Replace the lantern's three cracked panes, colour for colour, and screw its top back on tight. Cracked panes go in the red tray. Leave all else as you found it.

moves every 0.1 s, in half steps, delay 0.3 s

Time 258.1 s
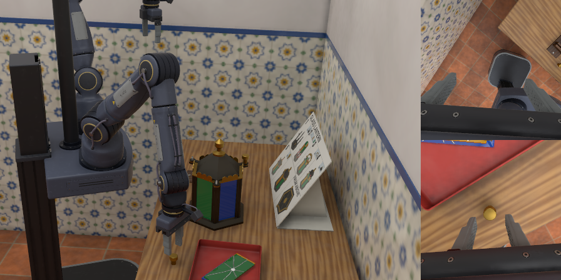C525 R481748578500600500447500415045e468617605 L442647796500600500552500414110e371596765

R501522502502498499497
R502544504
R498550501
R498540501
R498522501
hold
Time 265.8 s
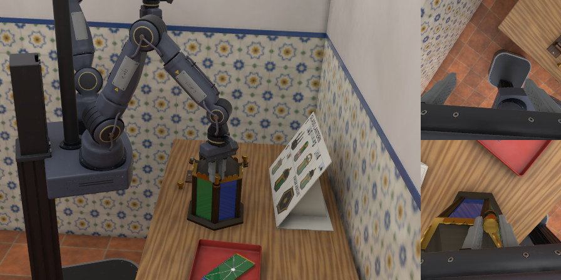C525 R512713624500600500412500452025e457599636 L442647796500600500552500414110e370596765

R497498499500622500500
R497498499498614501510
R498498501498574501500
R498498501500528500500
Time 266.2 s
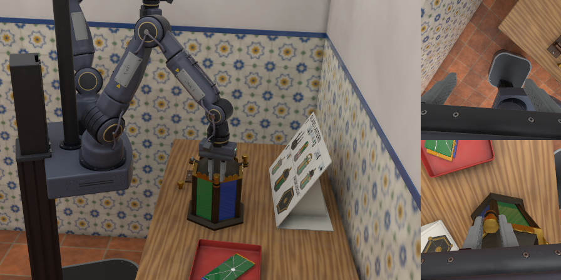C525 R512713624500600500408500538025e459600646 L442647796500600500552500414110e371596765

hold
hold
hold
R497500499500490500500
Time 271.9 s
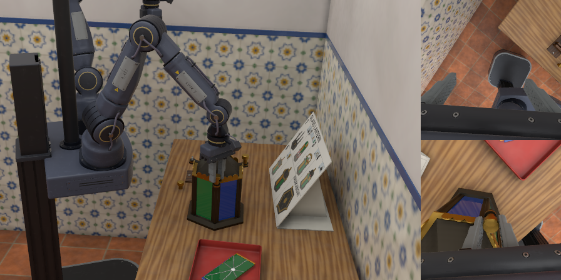C525 R512713624500600500418500442025e457599636 L442647796500600500552500414110e370596765

R497498499500624500500e516512561
R497498499500614500510
R497498499498574501500
R497498499498530501500
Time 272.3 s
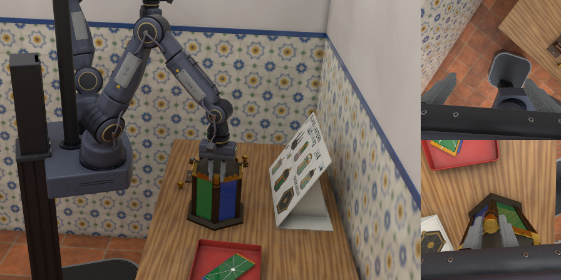C525 R512713624500600500404500528025e459600645 L442647796500600500552500414110e370596765

hold
hold
R498498501500498500500
R498500501500490500500
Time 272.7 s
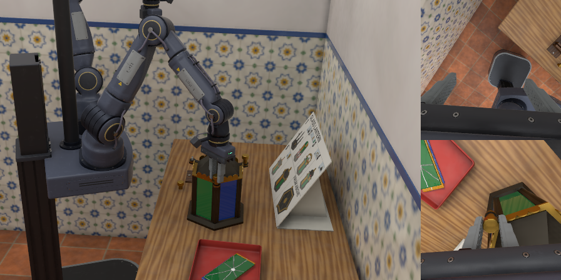C525 R512713624500600500434500575025e461602654 L442647796500600500552500414110e370596765

R500500500500450500500
R499500498500404500500
R498498496500382500500
R497498499500376500500
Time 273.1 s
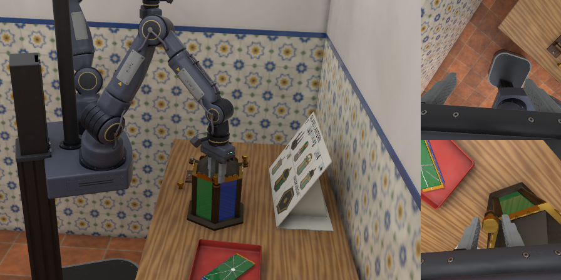C525 R511713624500600500432500573035e461602653 L442647796500600500552500414110e371596765

R497498499500378500500
R497498499500374500500
R497498499500374500500
R498500501501378502500
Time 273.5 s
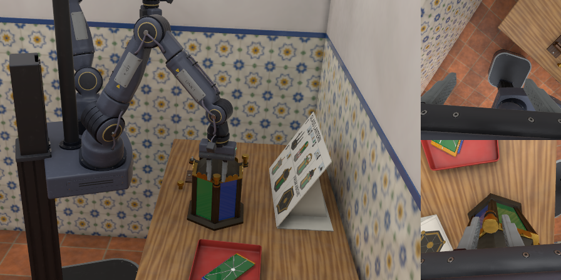C525 R511713624500600500400500506035e459600643 L442647796500600500552500414110e371596765

R498500501501376502500
R499498498500376500500
R499498498502378499500
R497498499500378500500
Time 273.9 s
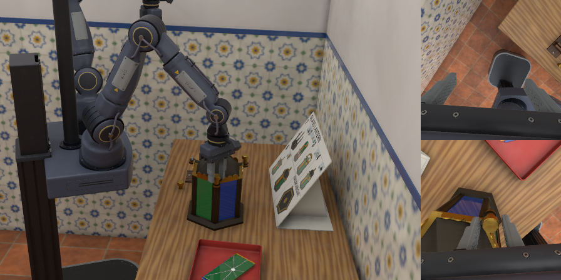C525 R511713624500600500434500425035e457599634 L442647796500600500552500414110e371596765

R498498501500378500500
R498500501500378500500
R499500498500376500500
R497498499500376500500
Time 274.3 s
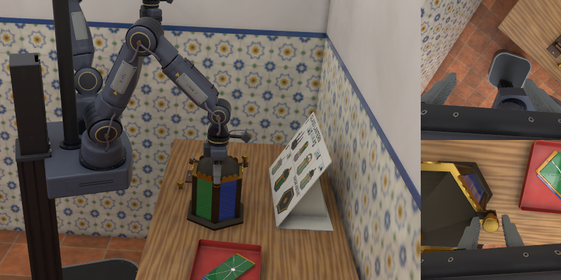C525 R512713624500600500518500402035e455600627 L442647796500600500552500414110e371596765

R497498499500376500500
R497498499500378500500
R498500501500376500500
R498500501500376500500
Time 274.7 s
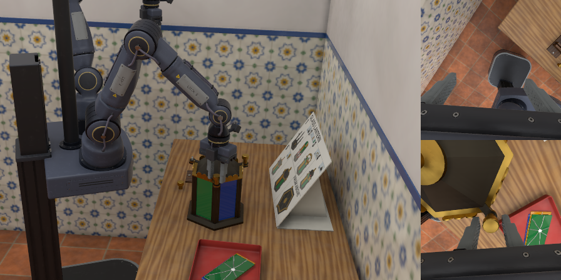C525 R512713624500600500588500453035e455601622 L442647796500600500552500414110e371596765

R497498499500378500500
R497498499500386500500
R497498499502426499500
hold
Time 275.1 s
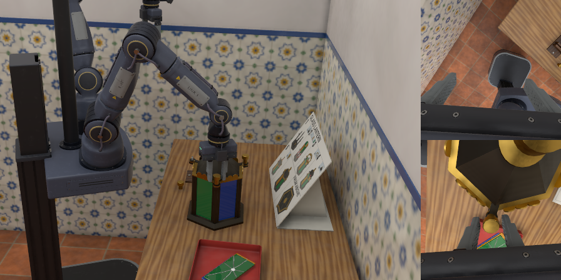C525 R511713624499600500592501540035e454602618 L442647796500600500552500414110e371596765

R500498500500496500500
hold
hold
R497500499500502500485
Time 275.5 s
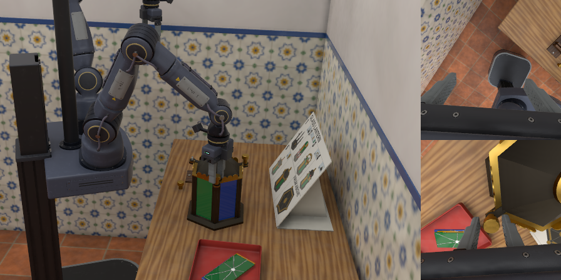C525 R511713624500600500557500582035e454602616 L442647796500600500552500414110e371596765

hold
hold
R497498499
hold
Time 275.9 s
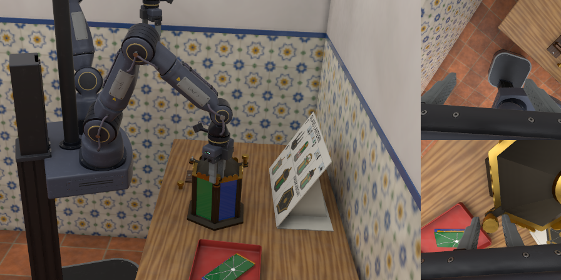C525 R512713624499600500557501582035e454602616 L442647796500600500552500414110e371596765

hold
R497498499500508500500
R497498499500550500500e502496513
R497498499500594500500
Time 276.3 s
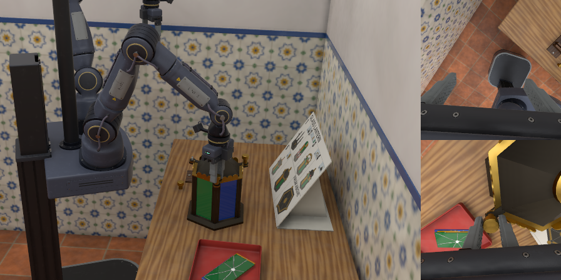C525 R512713624499600500558501582025e454602616 L442647796500600500552500414110e371596765

R497498499500618500500
R497498499500624500500
R497498499500624500500
R497498499500624500500
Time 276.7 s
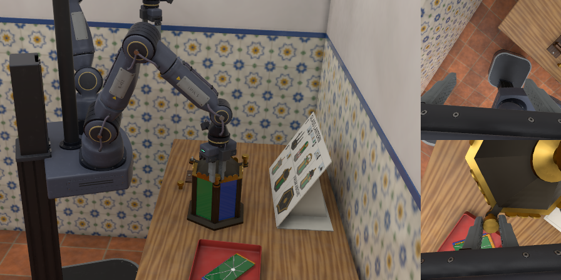C525 R512713624499600500588501548025e454602618 L442647796500600500552500414110e371596765

R497498499500624500500
R497498499500622500500
R497498499498626501500
R497498499498626501500
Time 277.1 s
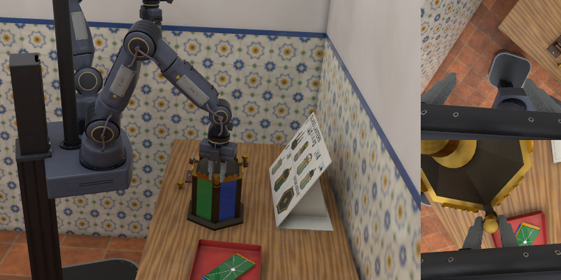C525 R512713624500600501592501462025e455601622 L442647796500600500552500414110e371596765

R497498499500622500500e505496529
R497498499500624500500
R497498499500624500500
R497498499500624500500
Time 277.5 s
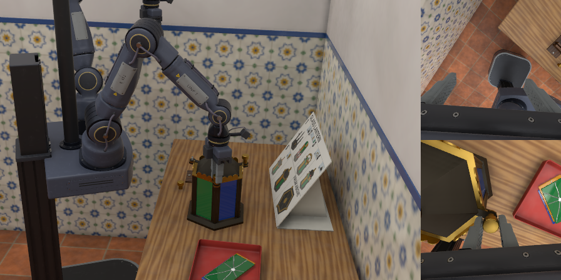C525 R512713624500600500528501404025e455600626 L442647796500600500552500414110e371596765

R497498499500626500500
R497498499500626500500
R497498499500624500500
R497498499500624500500
